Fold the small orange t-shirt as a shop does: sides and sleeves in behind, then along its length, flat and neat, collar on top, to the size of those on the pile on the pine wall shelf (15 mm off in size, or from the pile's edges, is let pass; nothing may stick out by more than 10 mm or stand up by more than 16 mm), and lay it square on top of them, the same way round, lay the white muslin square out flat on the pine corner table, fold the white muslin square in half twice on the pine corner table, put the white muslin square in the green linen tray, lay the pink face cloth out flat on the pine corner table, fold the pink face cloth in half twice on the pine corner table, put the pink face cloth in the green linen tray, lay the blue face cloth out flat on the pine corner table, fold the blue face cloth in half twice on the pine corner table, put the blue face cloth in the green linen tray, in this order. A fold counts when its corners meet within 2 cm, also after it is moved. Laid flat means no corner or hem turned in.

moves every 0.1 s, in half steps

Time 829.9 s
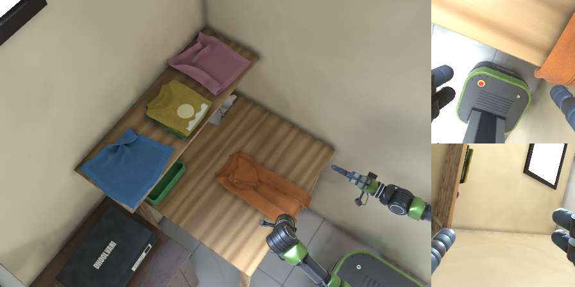C564 R595872400417446514530435430096t500443646i512556647m488556647e717865335 L539905352500600500532500595094t500556646i512444646m488445646e596876283

R481542451668516453500
R481560451662514453500
R483572455652512457500
R486582458643510460500
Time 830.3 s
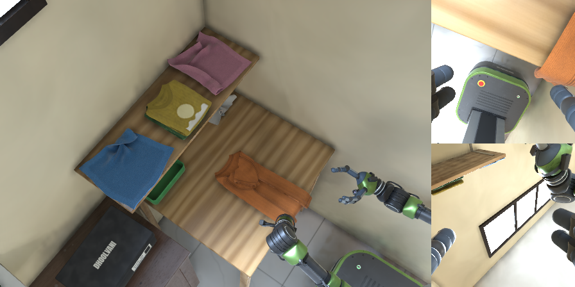C564 R592881392406472483515508402096t500443646i512556647m488556647e710867333 L539905352500600500532500595094t500556646i512444646m488445646e596876283

R488586464633506463500
R492586471623504469500
R497582478613500472500
R500574481602498478500
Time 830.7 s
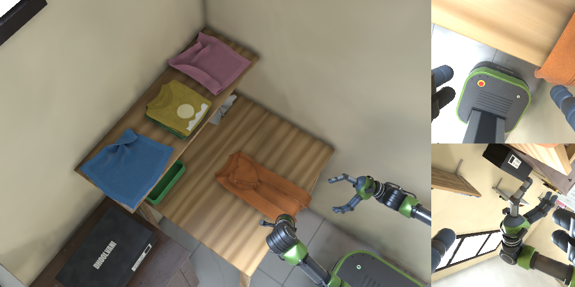C564 R590895387403503477520565426096t500443646i512556647m488556647e705869333 L539905352500600500532500595094t500556646i512444646m488445646e596876283

R503568484591496482500
R506560485577496484500
R505552490566496488500
R506542492556494491500
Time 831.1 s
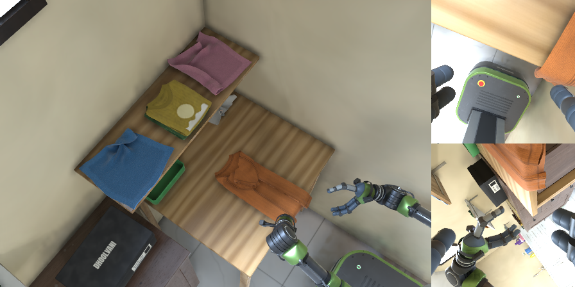C564 R590904385404519479526586456096t500443646i512556647m488556647e702870333 L539905352500600500532500595094t500556646i512444646m488445646e596876283

R506534492544494493500
R504524494534496495500
R502516495522496497500
R503508497512498498500
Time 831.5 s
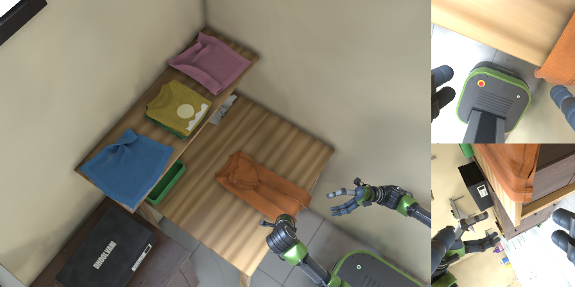C564 R591910384405527482530592477096t500443646i512556647m488556647e700871333 L539905352500600500532500595094t500556646i512444646m488445646e596876283

hold
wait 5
R499500498
hold
hold
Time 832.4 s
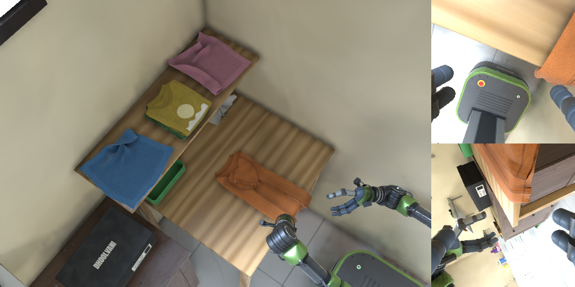C564 R591910384405527482531593478096t500443646i512556647m488556647e700871333 L539905352500600500532500595094t500556646i512444646m488445646e596876283

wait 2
L500500500
L498504501501498504500
L496510501502498506500
L494516502503496509500
L492522503505496513500
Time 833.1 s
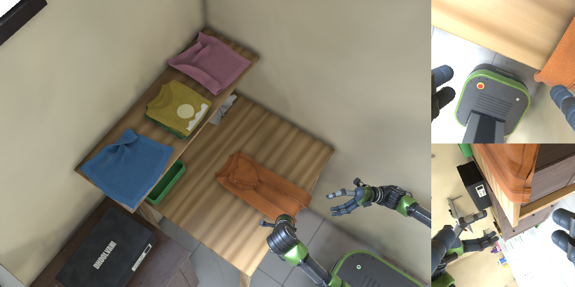C564 R591910384405527482531593478096t500443646i512556647m488556647e700871333 L538906353497600501531500595094t500556646i512444646m488445646e597876283

L491528503506494517500
L486532503507494521500
L482534502507494527500
L478538497507494532500
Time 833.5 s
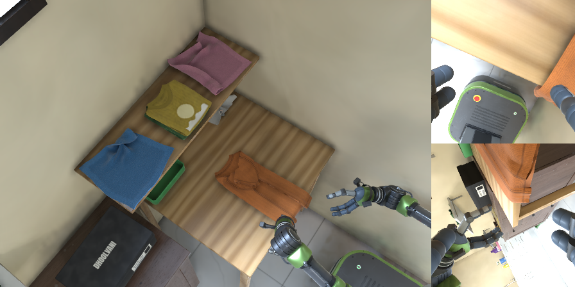C564 R591910384405527482531593478096t500443646i512556647m488556647e700871333 L536911353487599503528500596094t500556646i512444646m488445646e601877280

L475538494508492535500
L473538488507492540500
L471536484507494546500
L470532479505496551500
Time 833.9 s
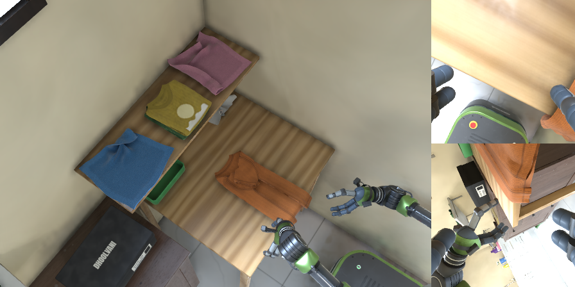C564 R591910384405527482531593478096t500443646i512556647m488556647e700871333 L531917352467594506524502597094t500556646i512444646m488445646e607878274

L469526472504498556500
L472518467504498560500
L474508462502500567500
L480494458501504571500
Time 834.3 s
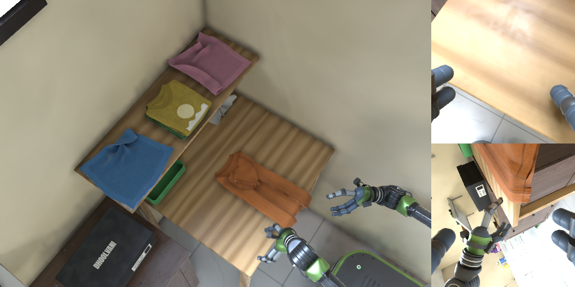C564 R591910384405527482531593478096t500443646i512556647m488556647e700871333 L525920348440580507521507597094t500556646i512444646m488445646e616878266

L484480453497508577500
L488458451494514587500
L486432452484520601500
L483404457471526613500
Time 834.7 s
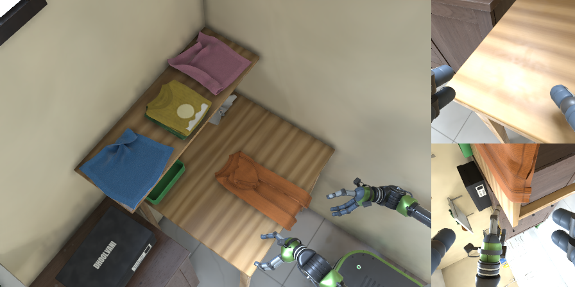C564 R591910384405527482531593478096t500443646i512556647m488556647e700871333 L521915341412546510521520596094t500556646i512444646m488445646e625876256

L483388468458528618500
L489380480448526619500
L499382492441522617500
L515388499436518615500
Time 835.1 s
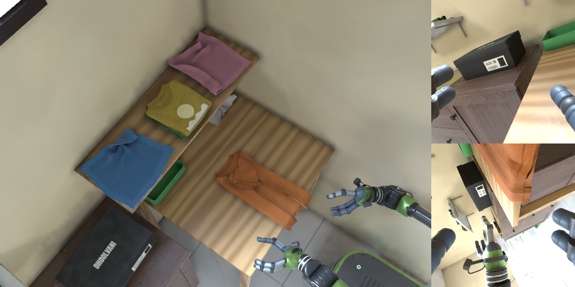C564 R591910384405527482531593478096t500443646i512556647m488556647e700871333 L519896337403489520511554583094t500556646i512444646m488445646e630874251

L530396509431516614500
L547410514429512615500
L562426521427510616500
L574442524427506614500
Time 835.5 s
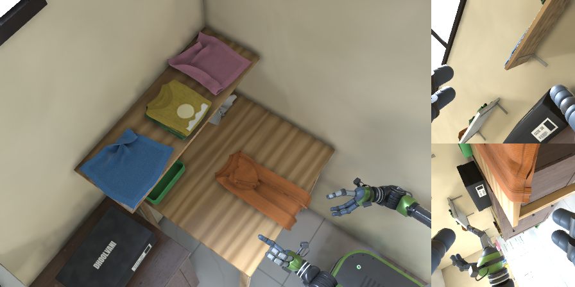C564 R591910384405527482531593478096t500443646i512556647m488556647e700871333 L525879339426446540474577558094t500556646i512444646m488445646e633873251

L581460527427504614500
L586480530427500614500
L589500531426498612500
L589516531428496611500
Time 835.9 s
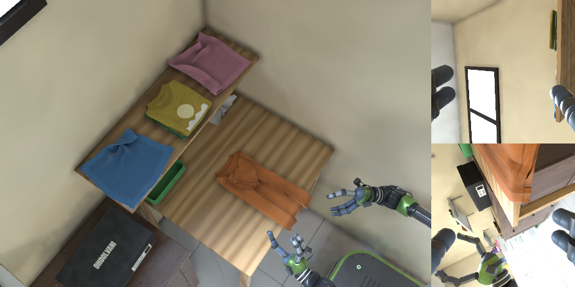C564 R591910384405527482531593478096t500443646i512556647m488556647e700871333 L539874345465433566430565529094t500556646i512444646m488445646e635873252

L585532526431494608500
L579546522435494607500
L572556518436492604500
L563562512439492601500
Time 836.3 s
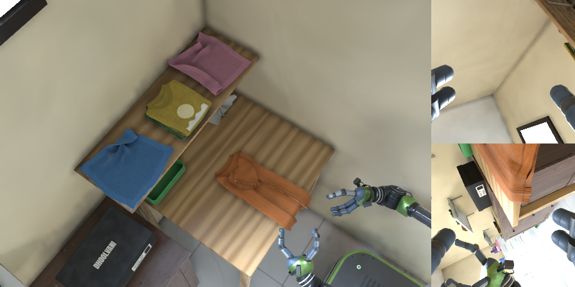C564 R591910384405527482531593478096t500443646i512556647m488556647e700871333 L552880349497452587403522509094t500556646i512444646m488445646e637872253

L554566509444490597500
L546566504448490596500
L536566500453490592500
L528564495456490589500
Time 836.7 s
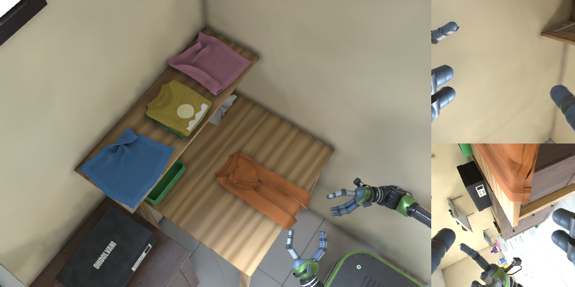C564 R591910384405527482531593478096t500443646i512556647m488556647e700871333 L560890350509478597403478504094t500556646i512444646m488445646e639872253

L521560493461490583500
L516554490465490577500
L511548490469492572500
L509542489473492568500
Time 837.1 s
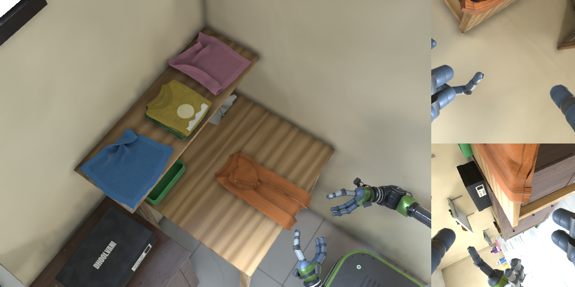C564 R591910384405527482531593478096t500443646i512556647m488556647e700871333 L563901349507506600424436509094t500556646i512444646m488445646e641872254

L505538490477492563500
L504532488479494558500
L502526489483494550500
L501522489486496545500
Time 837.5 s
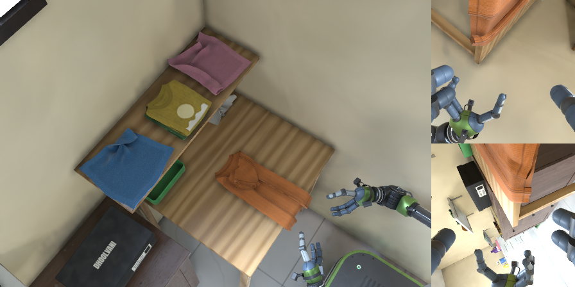C564 R591910384405527482531593478096t500443646i512556647m488556647e700871333 L564907347499519598448416516094t500556646i512444646m488445646e642871255

L501516491488496538500
L500514494490496533500
L501510496492498526500
L501506496494498519500
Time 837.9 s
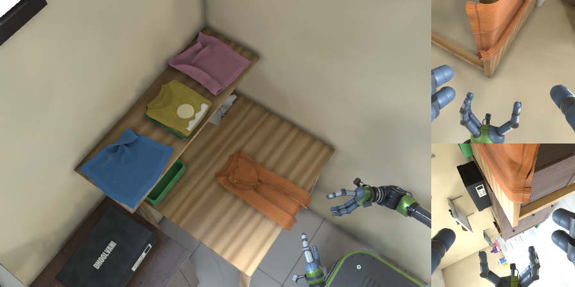C564 R591910384405527482531593478096t500443646i512556647m488556647e700871333 L564909346493524597465409520094t500556646i512444646m488445646e643871256

hold
hold
hold
L500500500501500502500
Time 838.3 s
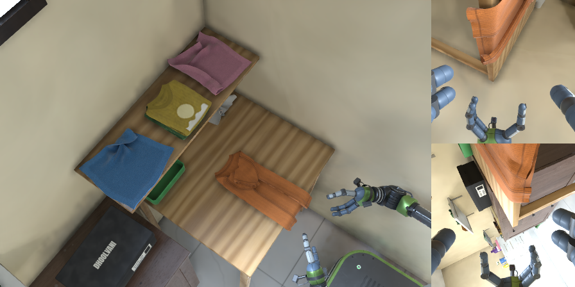C564 R591910384405527482531593478096t500443646i512556647m488556647e700871333 L564910346491526596469408522094t500556646i512444646m488445646e643871256

hold
hold
hold
R495514504t500502500i500497500m500497500 L496516506t500497500i500504500m500504500
R489532510t500511500i500489500m500489500 L492532513t500488500i500512500m500513500
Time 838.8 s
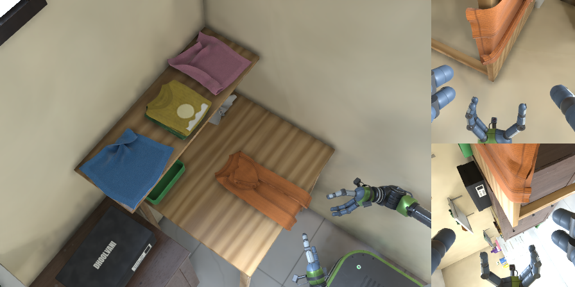C564 R591910384405527482531593478095t500443646i512555647m488556647e699871334 L564910346491525596470407522093t500556646i512445646m488445646e642871256

R484546514i500489500m500488500 L488546521i500513500
R482552517t500511500i500489500m500488500 L487552523t500488500i500513500m500513500
R480552517t500510500i500490500m500490500 L485554524t500497500i500503500m500503500
R482554517t500508500i500494500m500494500 L487554523t500486498i500511499m500511499
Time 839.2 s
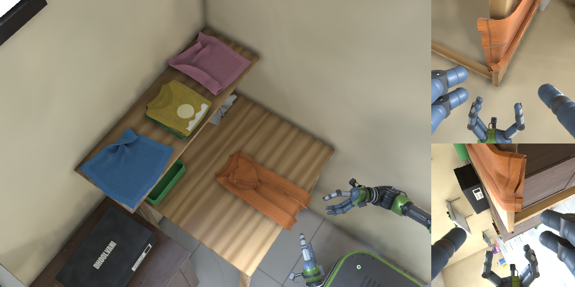C564 R588918387405527482530593478070t500456646i512543647m488542647e695873339 L562918349491525596469407521067t500543646i512458646m488459646e636874257

R482554517t500502500i500498500m500498500 L487554523t500499500i500501500m500501500
R482554517t500506499i500495500m500495500 L486554522t500486498i500511499m500511499
R482552517t500516497i500486498m500486498 L486554522t500502501i500500501m500499501
R482550517t500505499i500496499m500496499 L488550521
